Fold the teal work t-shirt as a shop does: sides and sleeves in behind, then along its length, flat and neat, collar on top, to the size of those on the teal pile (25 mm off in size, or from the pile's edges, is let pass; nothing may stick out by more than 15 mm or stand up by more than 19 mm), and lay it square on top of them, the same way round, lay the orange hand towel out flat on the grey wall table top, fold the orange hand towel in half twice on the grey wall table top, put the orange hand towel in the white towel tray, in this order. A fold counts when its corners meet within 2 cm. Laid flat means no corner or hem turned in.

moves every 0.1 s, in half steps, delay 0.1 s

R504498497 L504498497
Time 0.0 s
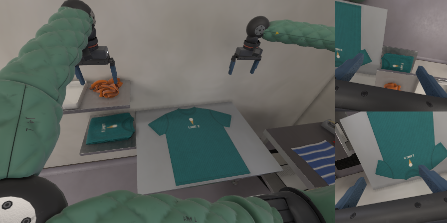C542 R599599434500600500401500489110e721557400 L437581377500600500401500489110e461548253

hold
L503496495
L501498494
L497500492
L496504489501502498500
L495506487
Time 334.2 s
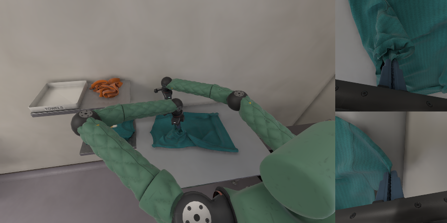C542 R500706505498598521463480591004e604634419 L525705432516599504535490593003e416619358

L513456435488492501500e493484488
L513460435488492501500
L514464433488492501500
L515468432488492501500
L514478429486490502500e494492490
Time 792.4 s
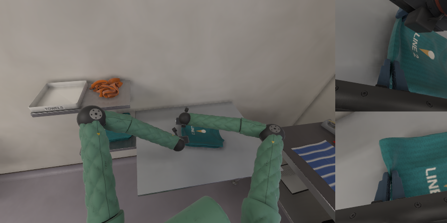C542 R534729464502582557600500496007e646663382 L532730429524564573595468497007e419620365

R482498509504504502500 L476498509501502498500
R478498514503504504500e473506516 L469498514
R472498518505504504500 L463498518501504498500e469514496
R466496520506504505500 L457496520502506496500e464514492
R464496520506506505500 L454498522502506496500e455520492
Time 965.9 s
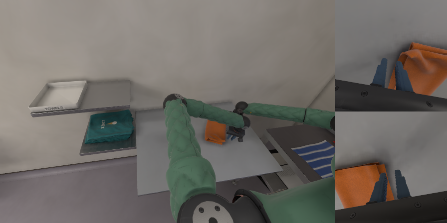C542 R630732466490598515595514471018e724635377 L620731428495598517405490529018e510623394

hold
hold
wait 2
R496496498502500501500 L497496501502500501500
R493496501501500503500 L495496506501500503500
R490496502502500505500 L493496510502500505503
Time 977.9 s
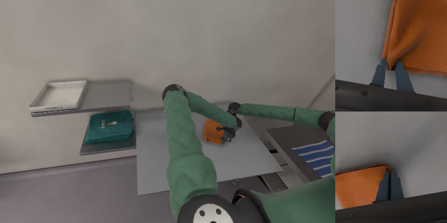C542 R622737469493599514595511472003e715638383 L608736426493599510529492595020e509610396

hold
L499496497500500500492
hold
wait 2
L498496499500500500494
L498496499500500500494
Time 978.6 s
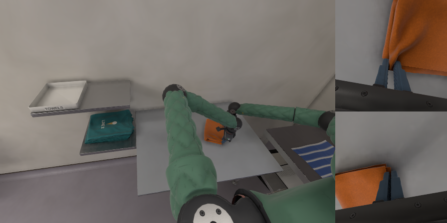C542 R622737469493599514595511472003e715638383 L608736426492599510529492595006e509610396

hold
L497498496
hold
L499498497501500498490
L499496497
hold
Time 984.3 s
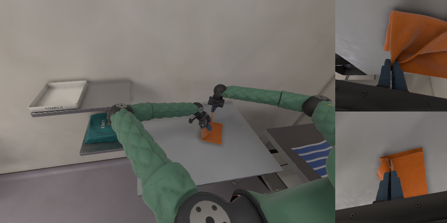C542 R593705476500599512596504471003e695625397 L581710432556582491525493597005e448623373

hold
L502498496
hold
hold
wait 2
R504498495 L504498495501500503500
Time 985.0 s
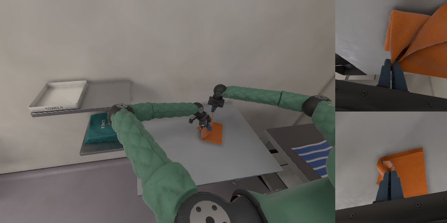C542 R593705476500599512596504471003e695625397 L581710432556582491525493597005e449623373

R509500495 L510500494502500505500
R516502494501500503500 L515502492502500510500
R521504492e507506494 L519504492503500512500
R528508491502500505500 L524504491506500516500
R529508490502500505500 L528506491507500519500
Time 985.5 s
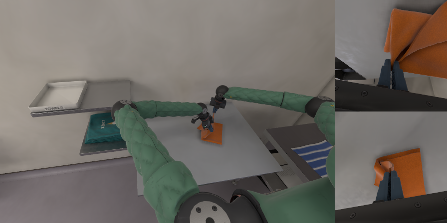C542 R597707475497599513595506471003e700625394 L586712431548587493526493596005e455618377

R532512489502500505500 L529510490508500521500
R531512490502500505500 L528510491507500523500e568472539
R529516490503500508500 L524512491507500523500
R527518489503500508500 L524512491507500523500
R524516491503500508500e516514485 L522514491508500521500
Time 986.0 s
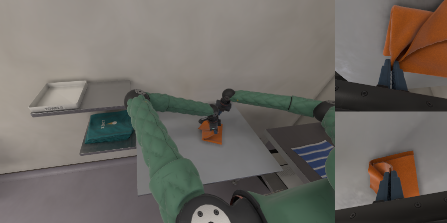C542 R606712473491598515595513471003e709629389 L593715429530595499527493596005e470609386

R524518491503500508500 L519518492508498521500
R522520491502500510500 L519518493507498523500
R523524489502500510500 L519520492507500523500
R521522492504500511500 L519518492507500523500
R519522492506500512500 L517518492508500521500
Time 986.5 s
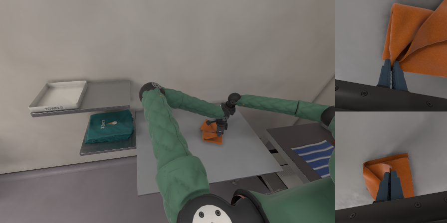C542 R612718471483597517593522472003e716632383 L599721428510599505528492596005e487605392

R518526491505500513500 L514520493506500520500
R515526492503500512500 L512520494506500520500
R514524493504500511500 L510516494507500519500
R509518495505500509500 L507514494506500516500
R506512496503500508500 L504510495504500511500
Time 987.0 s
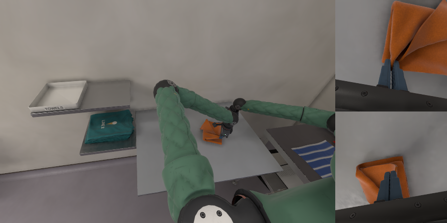C542 R617725470473594521591532472000e722637377 L602727427493599510529492595005e501604395

R502506496 L501504498504500506500e533506505
R499500497 L499500497501500503500e519506502
hold
hold
hold
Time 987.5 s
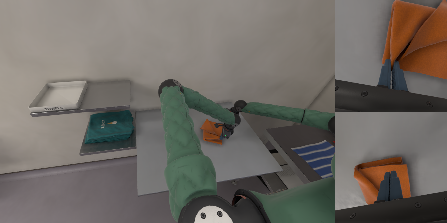C542 R617726470471593521590534473000e723638376 L603728427490599511529493595005e504603395

R499498497 L499498497
R500500496500500500506
R501502494
R502504492499500497510
R505508489500500496500
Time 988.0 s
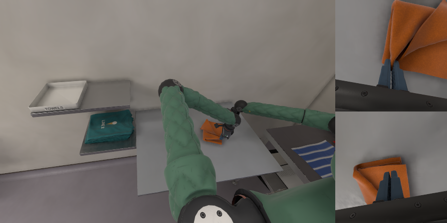C542 R618727469472594521590533472011e723638376 L603728427490599511529493595005e505604395

R506512487500500496513
R510518485499502493500
R509520486499502493507
R504522491499500493500
R501524494499500493500
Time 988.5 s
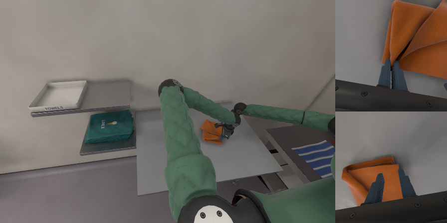C542 R620733466477595520592528471031e723639376 L603728427490599511529493595005e505604395

R500522496499500493500
R502518496
R499510497499500497500
R496504498499500497500
R496500498
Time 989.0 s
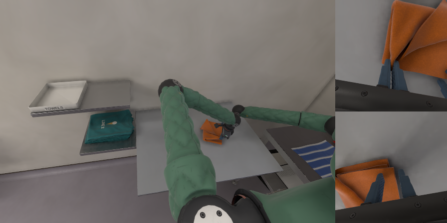C542 R620738466481596519593524471031e721641377 L603728427490599511529493595005e505604395

hold
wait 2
R499498497
R499502497501500498500
R497504496499500497500
R496504498499500497500
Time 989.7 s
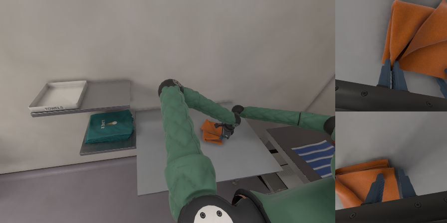C542 R620739466481596519593524471031e720641378 L603728427490599511529493595005e505604395

R498504499499500497500
hold
R499500497
R499500497
hold
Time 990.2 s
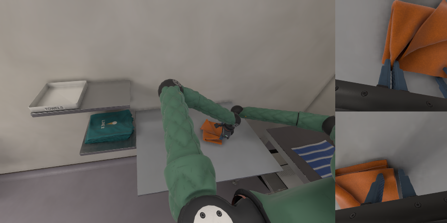C542 R620740466482597518593522471031e719642378 L603728427490599511529493595005e505604395

hold
R496498498500500500495
R496498498502500501491
R494498499501500503500
R494498499501500503497
R494496499500500496500
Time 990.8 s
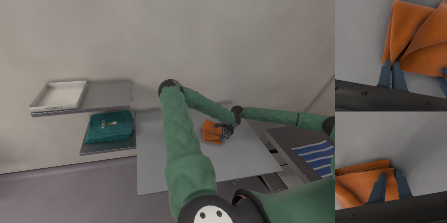C542 R619740467481596518593524471020e719642378 L603728427490599511529493595005e505604395

R496496498497500488496
R494496499492500479500
R492496498491500472496e439488544
R492496498491500467500
R494494499491500467494
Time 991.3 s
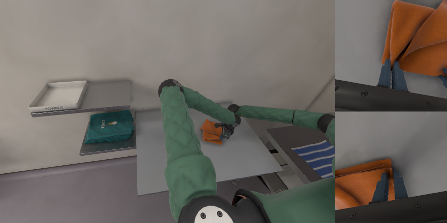C542 R618739467497599514595508471012e710639385 L603728427490599511529493595005e505604395

R495496497491500472494
R496496498492500479500
R495496497497500488500
hold
R496498498
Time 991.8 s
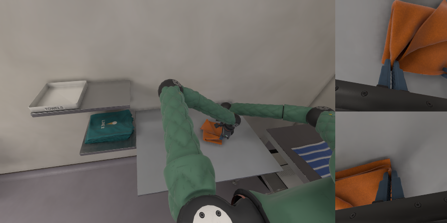C542 R617739467515599508595488470004e703637390 L603728427490599511529493595005e505604395

R496498498
hold
hold
hold
R498496499
R498492499501500503500
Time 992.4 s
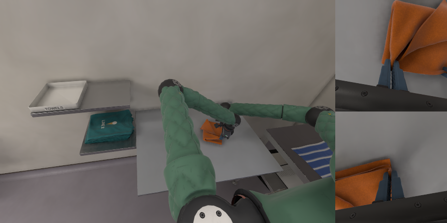C542 R617739467515598509595488471004e702637390 L603728427490599511529493595005e505604395

R498488499502500505500
R499486497501500507500
R497482496503500508500
R499478497502500510500
R498478499502500510500
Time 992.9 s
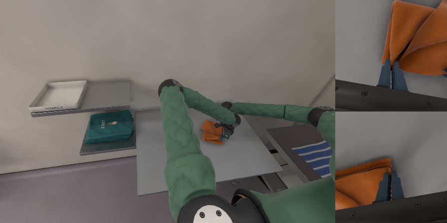C542 R617736467509599510595494470004e706636388 L603728427490599511529493595005e505604395

R498482499503500508500
R497486496502500505500
R499490497
R498492499501500503500
hold
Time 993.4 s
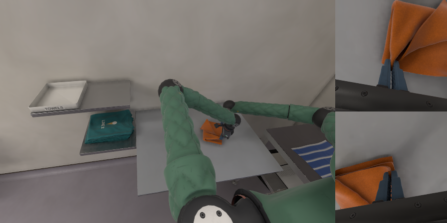C542 R617733467504599511596499471004e709636387 L603728427490599511529493595005e505604395

R499496497
hold
hold
R496490498 L497496496501500498500
R494484499 L496494498500500496500
R490476502502500501500 L496490500498500495500
